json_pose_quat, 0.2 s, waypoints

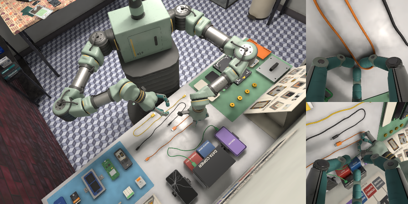R 423 -21 963, 25 59 -77, 30 71 64, 32, tips 0 -24 147, 21 12 146, -21 12 146. L 466 134 802, 0 0 -100, -94 -34 0, 13, tips 0 15 133, 12 -7 132, -12 -7 133. Base. Camera 871 -105 1873, -49 4 -87, 30 95 -12
{"right": {"position": [0.423, -0.021, 0.963], "rotation": [0.067, 0.186, 0.921, 0.336], "gripper": 0.032, "thumb": [0.000, -0.024, 0.147], "index": [0.021, 0.012, 0.146], "middle": [-0.021, 0.012, 0.146]}, "left": {"position": [0.466, 0.134, 0.802], "rotation": [0.001, -0.819, 0.574, -0.001], "gripper": 0.013, "thumb": [0.000, 0.015, 0.133], "index": [0.012, -0.007, 0.132], "middle": [-0.012, -0.007, 0.133]}, "base": [0.000, 0.000, 0.000]}

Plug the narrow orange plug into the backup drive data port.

{"right": {"position": [0.422, -0.021, 0.963], "thumb": [0.000, -0.024, 0.146], "middle": [-0.021, 0.013, 0.146]}, "left": {"position": [0.466, 0.134, 0.798], "rotation": [0.002, -0.817, 0.576, -0.002], "thumb": [0.000, 0.014, 0.133], "index": [0.013, -0.007, 0.133]}}
